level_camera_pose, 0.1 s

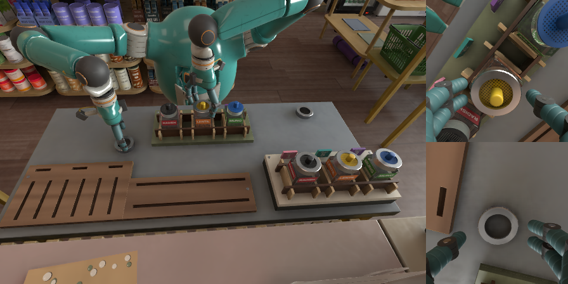R -271 545 462, 1 100 0, -41 0 91, 78, tips 0 -48 145, 12 47 147, -12 47 147. L -15 476 539, 0 100 0, 66 1 -75, 74, tips 0 46 145, 12 -45 147, -12 -45 147. Base. Camera 595, 3 77 63, 100 -4 0
R432636365501600500459500591078t500500500i500500500m500500500 L496619385500600500566501425074t500500500i500500500m500500500 B500500500

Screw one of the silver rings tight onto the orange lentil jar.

L496619385500600500593500463074i500499500
